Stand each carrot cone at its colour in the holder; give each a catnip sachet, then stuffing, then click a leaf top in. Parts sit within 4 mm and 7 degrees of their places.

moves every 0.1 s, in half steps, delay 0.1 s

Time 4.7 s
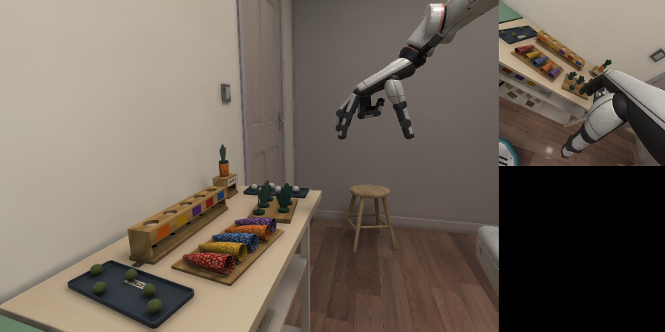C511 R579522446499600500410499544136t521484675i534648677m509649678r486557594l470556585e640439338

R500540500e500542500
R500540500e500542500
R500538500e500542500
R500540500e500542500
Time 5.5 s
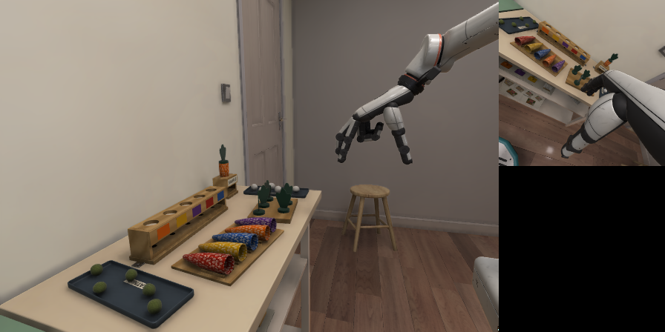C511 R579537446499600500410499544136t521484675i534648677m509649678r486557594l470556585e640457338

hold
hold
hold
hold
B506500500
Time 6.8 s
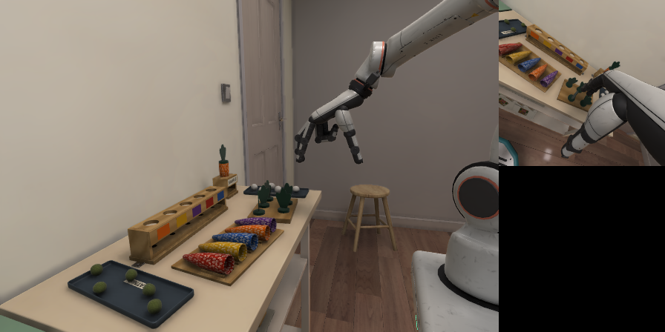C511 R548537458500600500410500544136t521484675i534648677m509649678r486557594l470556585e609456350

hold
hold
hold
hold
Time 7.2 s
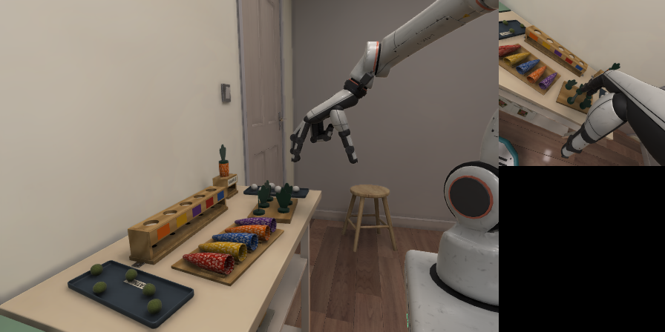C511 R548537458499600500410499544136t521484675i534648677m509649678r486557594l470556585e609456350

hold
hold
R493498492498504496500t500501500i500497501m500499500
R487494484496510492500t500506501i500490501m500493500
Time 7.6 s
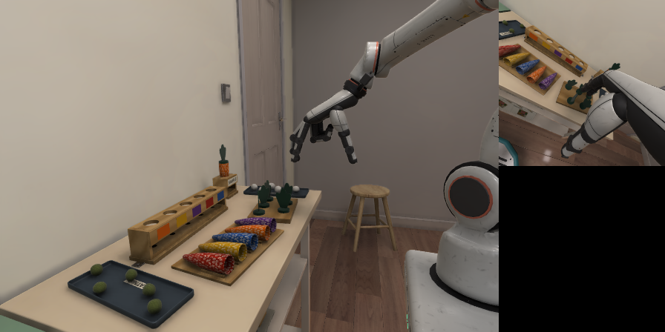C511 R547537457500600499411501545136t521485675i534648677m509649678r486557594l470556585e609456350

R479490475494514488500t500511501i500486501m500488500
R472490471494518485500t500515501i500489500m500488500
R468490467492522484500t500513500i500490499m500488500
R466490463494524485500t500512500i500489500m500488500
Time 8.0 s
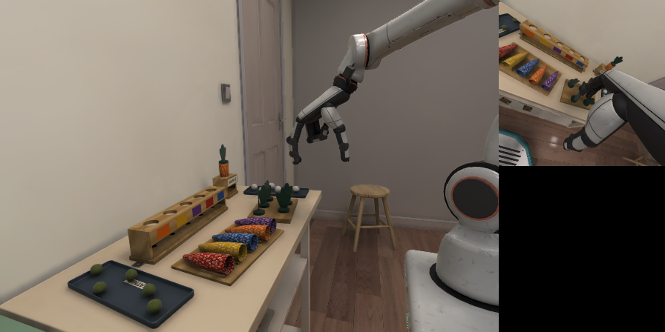C511 R542535451511599493418512556110t522501677i534631678m509634678r486557594l470556585e614457350

R463492460494526485500t500513500i500488500m500488500
R461494459496526486500t500513500i500487500m500488500
R456496455494528488500t500511500i500488500m500488500
R454500451494530488500t500510500i500488500m500488500
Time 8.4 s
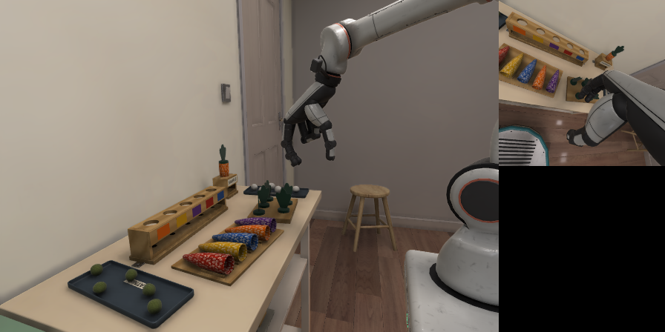C511 R534534441519597486433523571079t522516677i534615678m509618678r486557594l470556585e619456355

R450502448497532490500t500510500i500489500m500488500
R447506445500534490500t500509500i500495500m500490500
R445510444503536492500t500502500i500497500m500495500
R443514443505536497500t500502500m500497500
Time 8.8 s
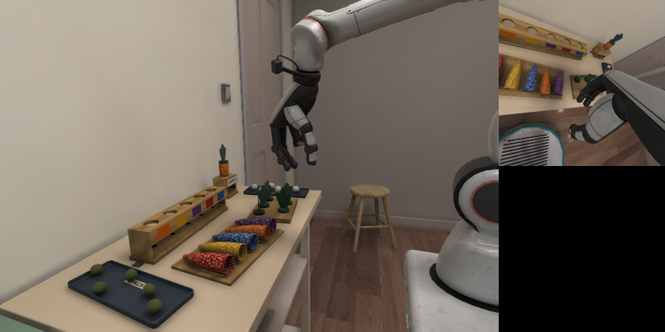C511 R523535429523596482455527585058t522526677i534605678m509605678r486557594l470556585e617455364

R442518441507536501500t500499500m500499500
R441520443510534503500t500506499i500496499m500496499r500500498l500500499
R442524444513532503500t500502500i500499500m501500500r499500500l500499500
R445528444516532505500t500504500i500498500m500498500r499500500l500500499
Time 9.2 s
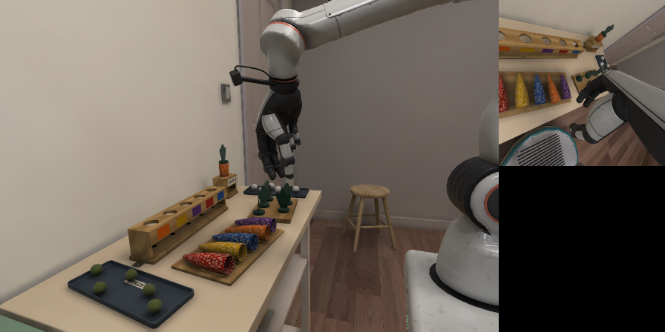C511 R510540416518597485479519596052t522529676i534602678m509603677r486557593l470555584e610454371

R445530447518532509500t500500501i500502500m500501500r500500501l500500501
R447532448520530510500i500501500m500501500
R447534451523526510500l501500500
R450536453523524510500
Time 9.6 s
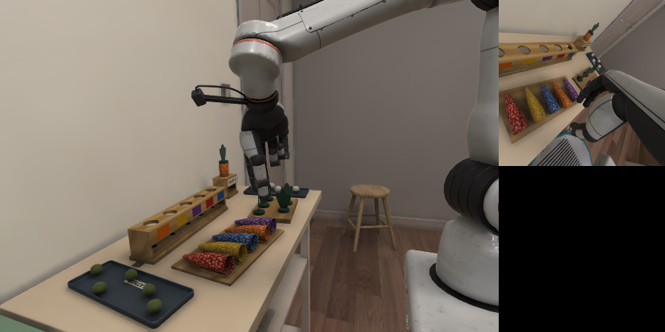C511 R498547406509600499501501600053t522529677i534604678m509604678r486557594l470555585e597453373

R452536454523524513500
R453538456526524513500
R455538460526522513500
R457538461526520513500
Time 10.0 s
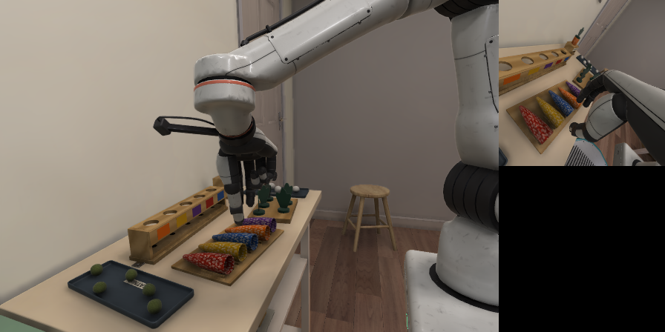C511 R487555397502598518519482596053t522529677i534604678m509604678r486557594l470555585e578457369

R457538464527518514500
R457540464529516512500
R464538469526516513500
R470532474523514510500
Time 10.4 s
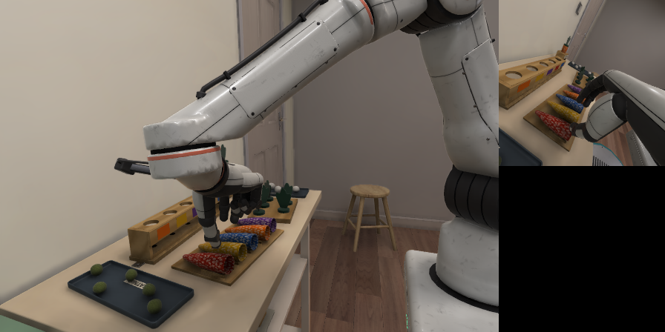C511 R478563390497592539534465587053t522529677i534604678m509604678r486557594l470555585e559465360

R478524480517510508500
R484518488511506506500
R494508495505502504500
hold
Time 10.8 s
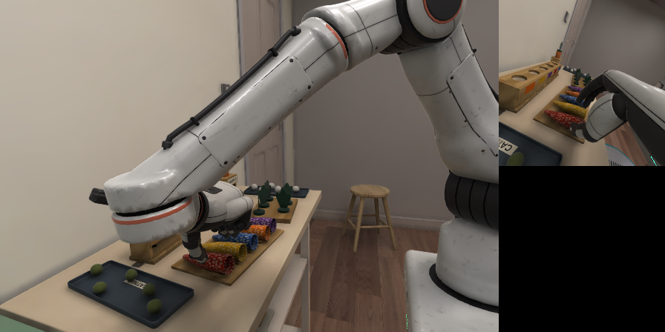C511 R474567387496588548541458581053t522529677i534604678m509604678r486557594l470555585e551471356

hold
hold
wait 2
R503496502
hold
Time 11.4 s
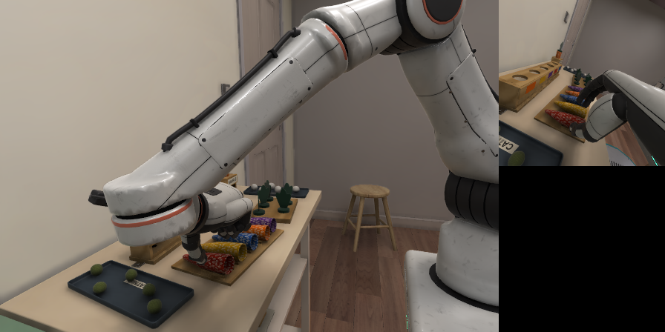C511 R474567387495588548540458581053t522529677i534604678m509604678r486557594l470555585e552471356

hold
hold
R506522505t500507499i500495500m500495500
R509546507498502499500
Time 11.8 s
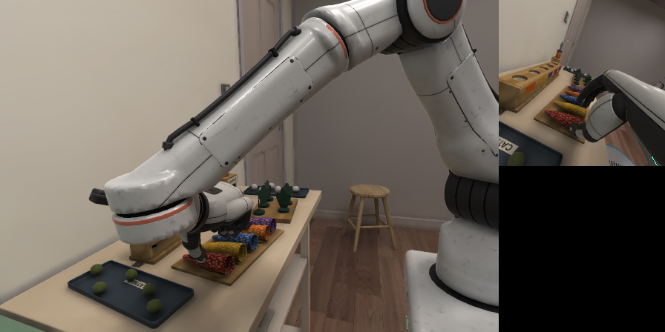C511 R474567387495588547540458581053t522529677i534604678m509604678r486557594l470555585e551471356

R510552510i500495500m500495500
R507540508t500503500i500495500m500495500
R506524505i500495500m500495500
R505514504t500503500i500495500m500495500
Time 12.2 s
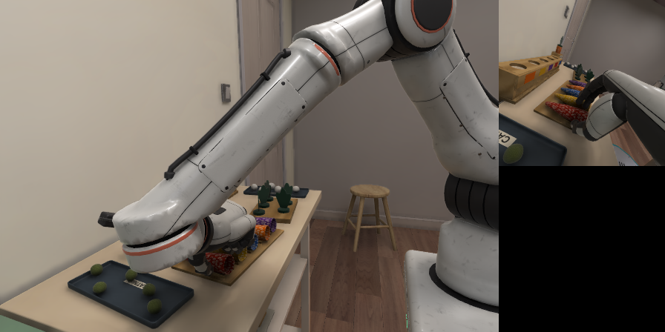C511 R475578389496588547541458581039t522536676i534596678m509597678r486557594l470555585e548474355

Rt500503500i500495500m500500501
Rt500501500i499500500m500499500
Rt500508498i499497499m500496498r500500498l500500498
Rt501515496i499494498m500493497r500500496l500500496
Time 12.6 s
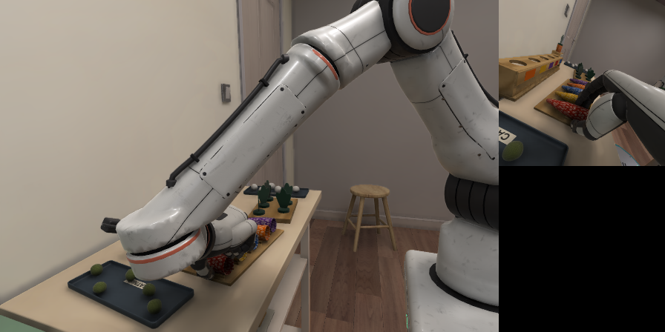C511 R475579389496588547541458581037t522536677i534594678m509595678r486557594l470555584e548474355

Rt501520495i499491498m499491497r500500496l501500496
R503498502r500500496l501501496
R503482502501498496500t502520495i499491498m499491497r500500496l501501496
R503460502502494491500t502520495r500500496
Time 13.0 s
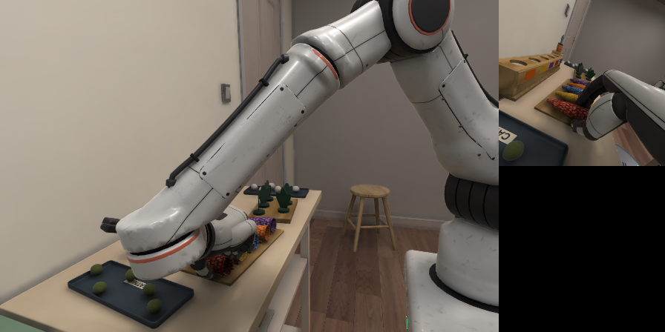C511 R475578389496588547541458581032t522539676i533592678m508593677r486557589l470556579e548474356

R499428507503490487500i499491497m500491497r500501496l500501497
R494406513503486480500t501517496i499491498r500501496l500501497
R490408525503484474500r499501496l500501497
R487424538504482470500r499501497l500501497
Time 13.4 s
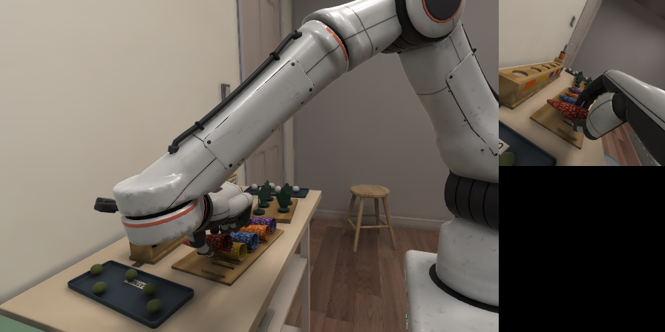C511 R475562391503588548528453584031t522540676i534591678m509593677r486557583l470557575e554469358

R484442549506480469500
R481460556506480469500t501518495r500502498l500501498
R481472559506478469500
R480478564506478469500
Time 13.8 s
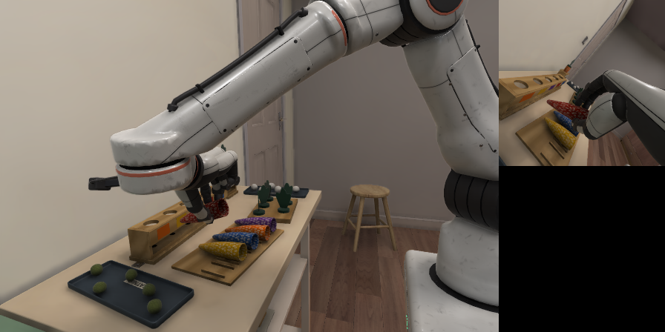C511 R472551402516584552503447585031t522540676i534591678m509593677r486559580l469559572e555467362

R481480559506480469500r499502499
R480482561506480469500
R480480561505478471500
R483480560505478471500
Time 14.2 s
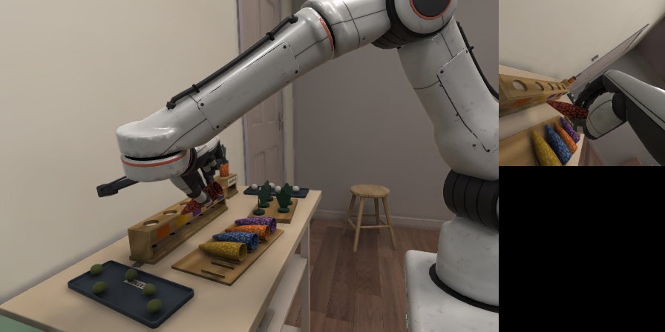C511 R467547416527577558477447582031t522540676i534591678m509593677r485561579l469559572e555467366

R483480560505478471500
R483482560505478471500
R481480559504478472500
R483480560504478470500
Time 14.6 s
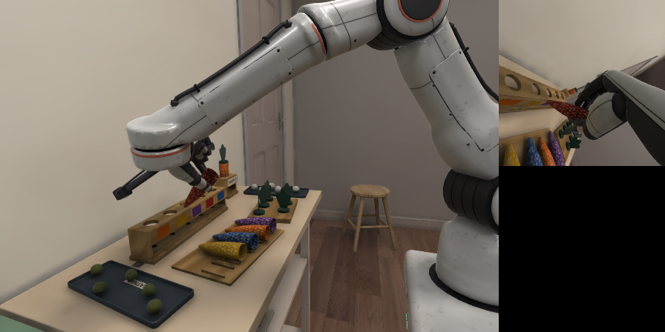C511 R464542429535568565453453575031t522540676i534591678m509593677r485561579l469559572e555467370

R484482559504478470500
R484482559505478471500
R484480559504478472500
R484480562504478470500
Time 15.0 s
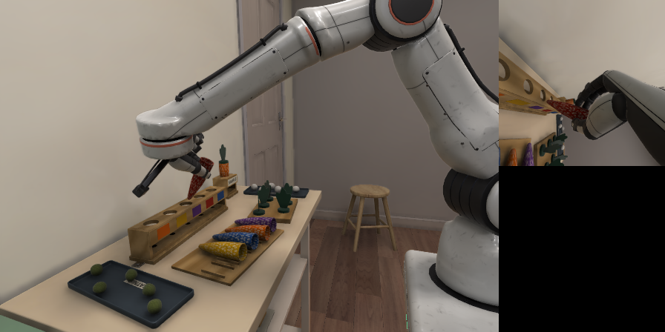C511 R460538442539557572432465565031t522540676i534591678m509593677r485561579l469559572e555467375

R484480562504478470500
R484482559504478472500
R484482559504476472500
R485484557502478471500
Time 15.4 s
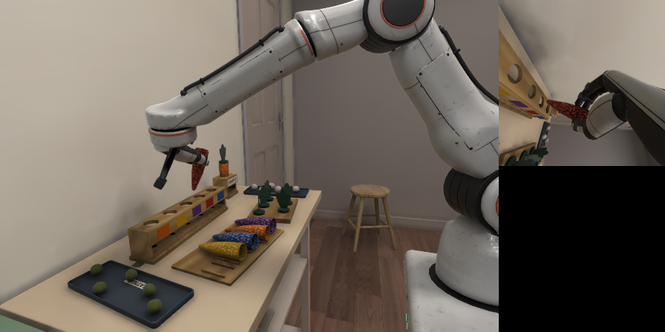C511 R456534456540546580417481552031t522540676i534591678m509593677r485561579l469559572e556467379

R489494550503480474500
R490508538503482477500
R495522522502486484500
R500528510500490490500
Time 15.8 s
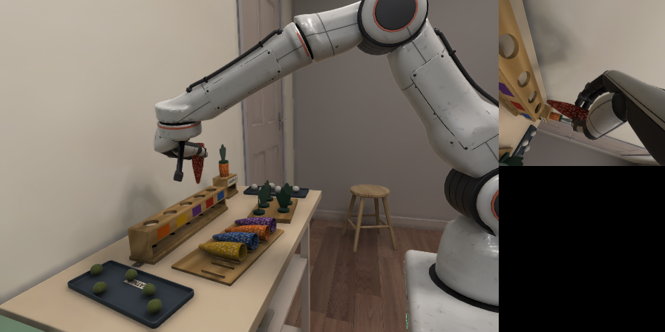C511 R453533466537536586409498540031t522540676i534591678m509593677r485561579l469559572e555467382

R503518502501494496500
hold
hold
hold
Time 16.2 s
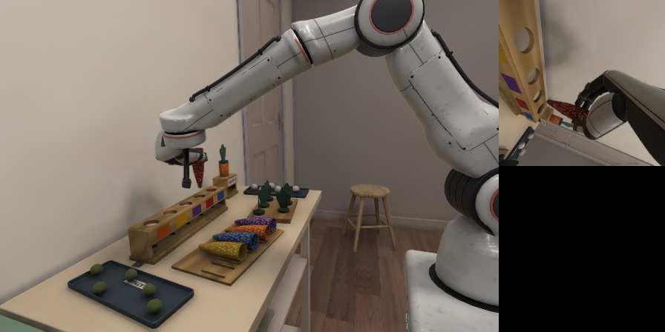C511 R452536467535535587407501537031t522540676i534591678m509593677r485561579l469559572e555467382

R500520500497500500500
R498542499496500499500
R498568499496500499500
R500578497t502518495
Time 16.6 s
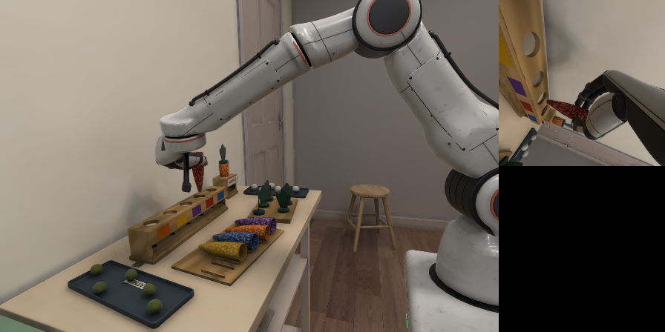C511 R452543466535536586407502537031t522540676i534591678m509593677r485561579l469559572e552469383

R501574498
R501558498
R503540500
R503528500
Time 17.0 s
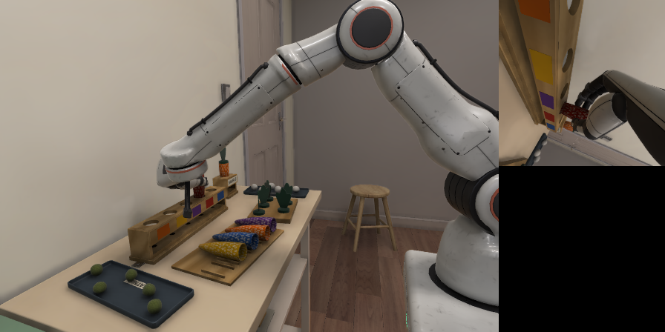C511 R452558466535537586407502537031t522540676i534591678m509593677r485561579l469559572e547474384

R502512501
hold
hold
R503500500t502513497i499493498m500493498
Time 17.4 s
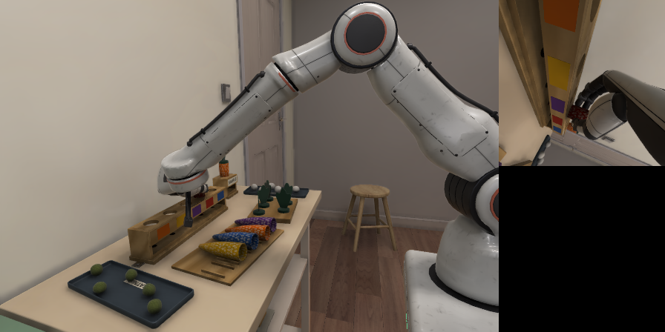C511 R452560466535537586407502537031t521540676i534591678m509593677r485561579l469559572e546474384

Rt501504499i500498499m500498499
Rt500499500i500501500m500501500
R502498501t500499500
R502496501t500499500i500502500m500502500
R500494497499502502500t500498500i500503500m500502500
R491484475497506508500t500495500i500507500m500506500r500499502l500499502
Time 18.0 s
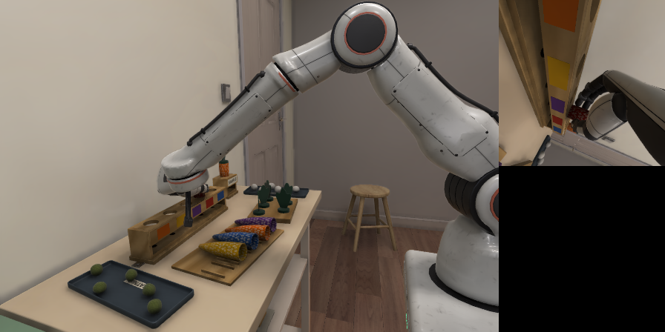C511 R452560466535537586407502537035t521538676i534593678m509595677r485561579l469559572e546474384

R481472450496512515500t500492500i500510500m500508500r501496505
R479466430497520520500t500493500r500497509l500499506
R481468424496524525500r500499506l502496506
R490476429495526526500r500500504l501498507
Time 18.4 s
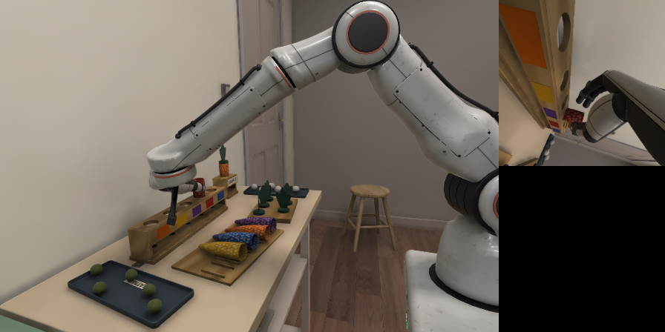C511 R448555454539544581412492547052t521530676i534603678m509603677r486557587l469557576e544475378

R500484439493526528500r500500503l500501504
R513494452493526528500r500500503l500501504
R523500462495526526500r500500503
R528506468495526526500r500500503
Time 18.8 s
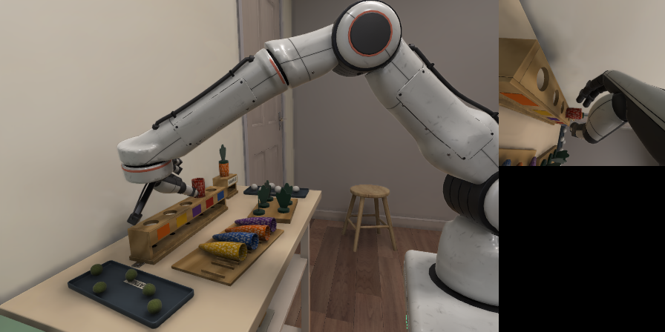C511 R449554441543557570426478563053t521529676i534604678m509604678r486557591l469556583e542476374

R529506470495528526500l501499501
R531506471493526525500r500500502
R532508472493526525500
R532508472493526525500
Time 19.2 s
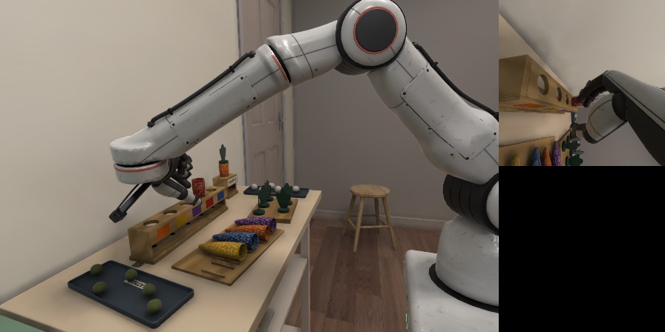C511 R455556433543568559445468577053t521529676i534604678m509604678r486557594l470555584e544475372

R532508469493526525500
R532508469493526528500
R534508470495526526500
R534508470493526525500
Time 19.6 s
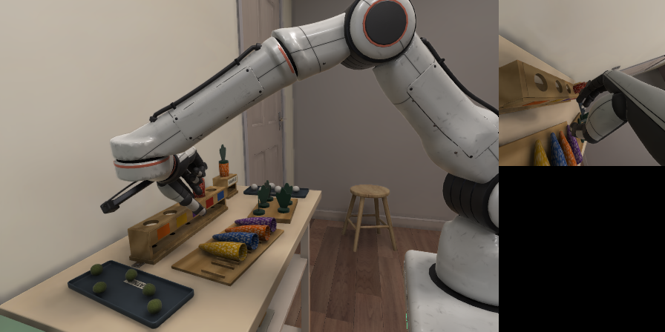C511 R461559426537580548468463587053t521529676i534604678m509604678r486557594l470555584e546473371

R534508470493526525500
R534506470492526527500
R534508470492526527500
R534508470493526525500
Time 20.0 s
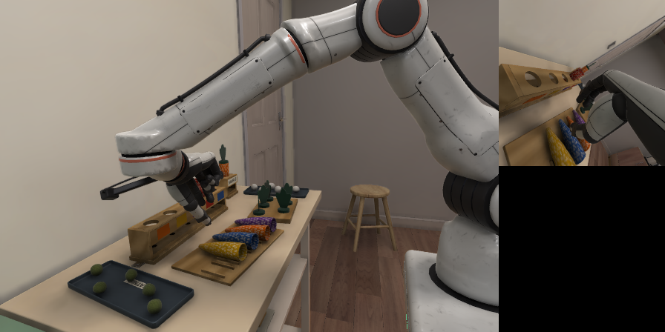C511 R467561418528589537493463593053t521529676i534604678m509604678r486557594l470555584e550470370

R535508469493526525500
R535508469493526525500
R535508469493526525500
R535510469492526527500
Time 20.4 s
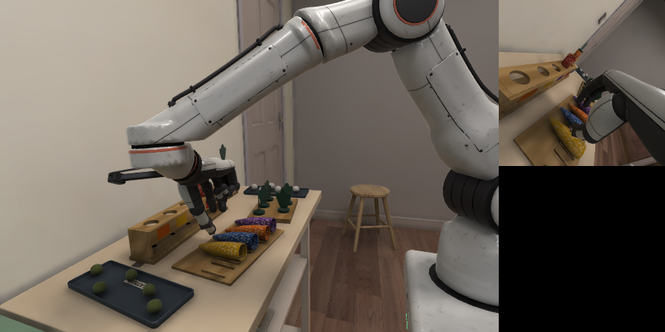C511 R474564411516595528519469593053t521529676i534604678m509604678r486557594l470555584e555467369

R534510470493524525500
R532508472494522523500
R527506475494520521500
R522504482493516515500
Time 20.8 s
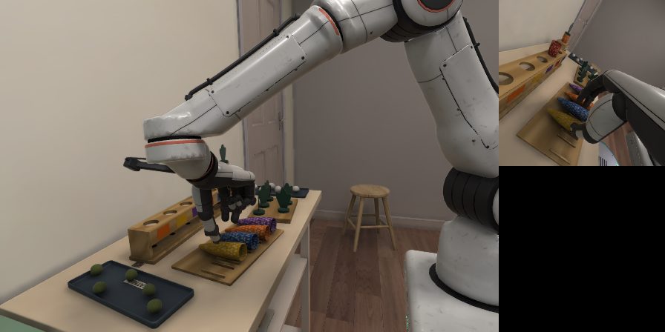C511 R479566404502597522540479589053t521529676i534604678m509604678r486557594l470555584e562463368

R516504490495510509500
R509502495
R504498498499502502500
hold
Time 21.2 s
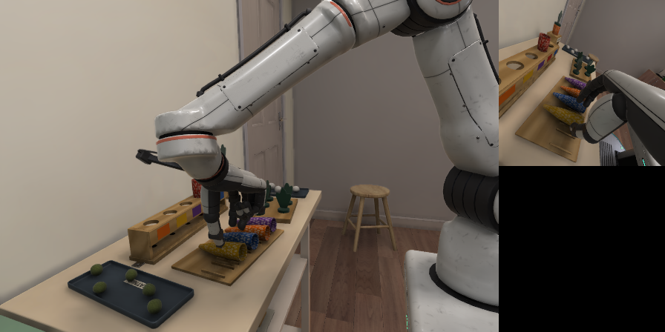C511 R482567401497598520547483587053t521529676i534604678m509604678r486557594l470555584e563462368

hold
R503520502500498497500t500502500i500498500m500498500
R506540505t500504500i500496500m500496500
R505546507500498500500i500496500m500496500
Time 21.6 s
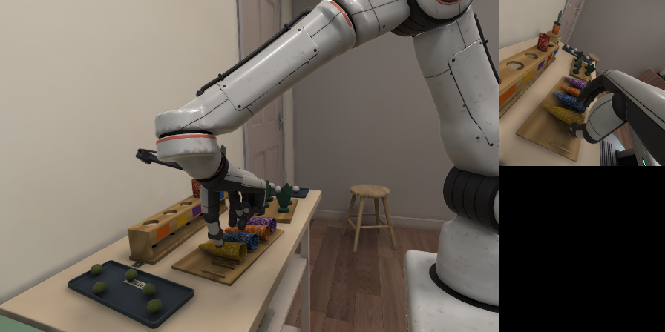C511 R482570402498598520546483587051t521530676i534603678m509603677r486557594l470555584e562463368

R505538504t500504500i500496500m500496500
R504526501i500496500m500496500
R504514501t500503500i500496500m500496500
R503506502t500503500i500496500m500496500
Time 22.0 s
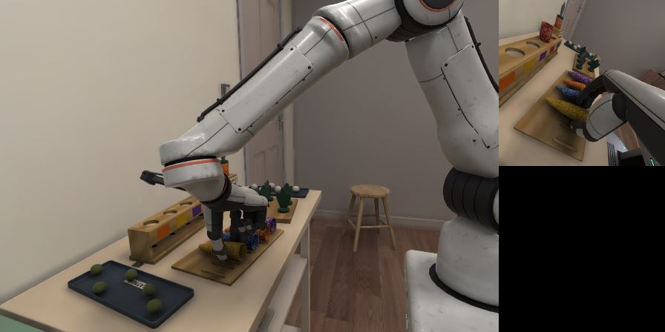C511 R482578402498598520546483587041t521534676i534597678m509596677r486557594l470555584e559464368

R503504502t500503500i500496500m500502501
Rt500503500i500496500m500503501
Rt500504500i500496500
Ri500501500
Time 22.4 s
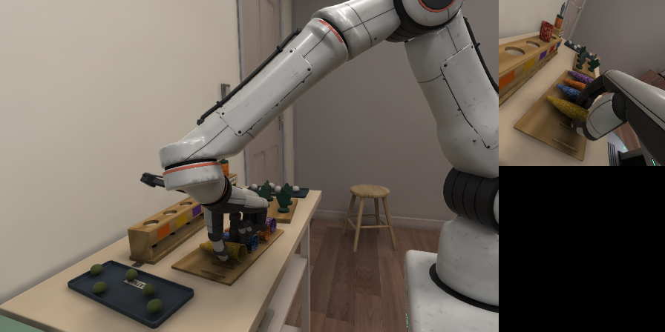C511 R482578402498598521546483587035t522538676i534593678m509595677r486557594l470555584e559464368

R502500501t500499500i499499500m500502501
R500486500499496494500t500506499i499495499m500498500r500500498l500500499
R497464500501492488500t501513497i499491498m500494499r500500496l501501496
R492434497502488481500t502520495i499490497m500491497r500500496
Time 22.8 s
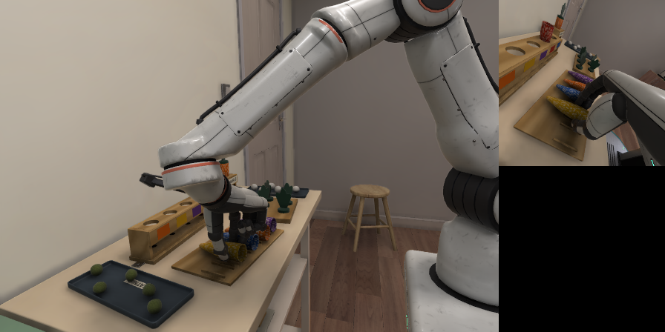C511 R482576402501598521544481588033t521539676i534592678m509595677r486557593l470555584e559464368

R490414497503484474500r500500496l501501496
R486412499502482471500t502519495i499490497m499491497r500500496l501501496
R482422501504480470500r500500496
R479430504505480468500r500501496l500501497
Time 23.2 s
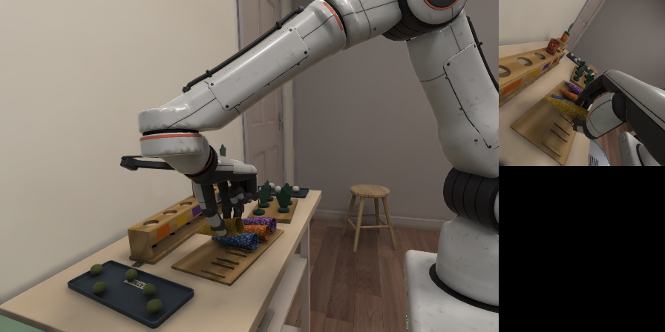C511 R480558402516596523528473592031t521540676i534592678m509594677r486557587l470557578e559464367

R477442507505480471500r500501496l500501497
R473452512505480471500
R470462515505480468500r499501496l500501497
R467474520505480468500
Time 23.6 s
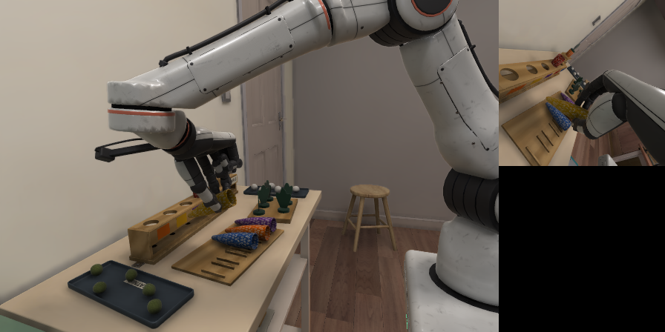C511 R475546404533589530507466594031t521540676i534592678m509594677r486558583l470558575e553468366

R464484523505480471500
R465490526505480471500r500502499l500501499
R463492527504478470500
R461494527504478470500
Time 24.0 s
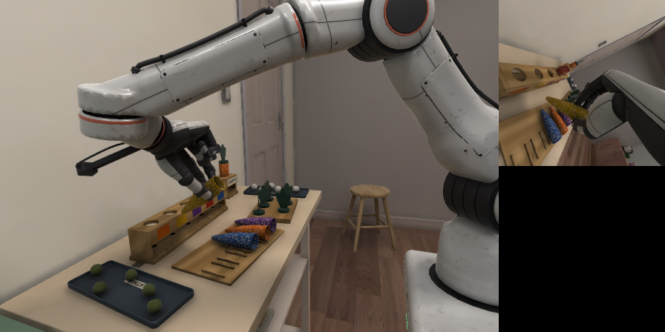C511 R468543409548579538484465592031t521540676i534591678m509594677r486559580l469559572e545474366

R462496526505480471500r499502499
R463496527505480471500
R463496527505478471500
R463494527505478471500
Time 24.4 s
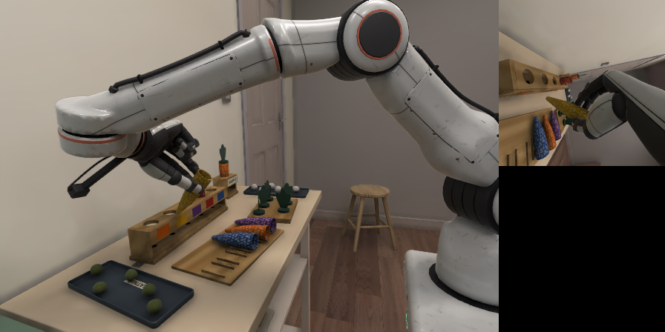C511 R460541415559565548463468587031t521540676i534592678m509594677r485561579l469560572e538481366

R465496526504478472500
R465496526504478472500
R465496526505478471500
R465496526505480471500
